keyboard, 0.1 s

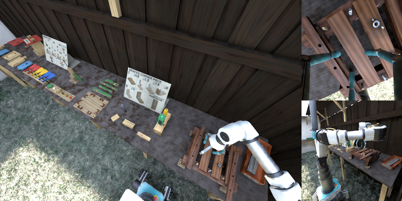R 358 829 193, 0 100 1, 1 1 -100, 70, tips 0 -39 199, 39 22 200, -34 20 199. Base. Camera 988, 0 82 57, 100 1 0

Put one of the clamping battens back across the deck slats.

> a12 r4 w7 x10 index 1 0 0
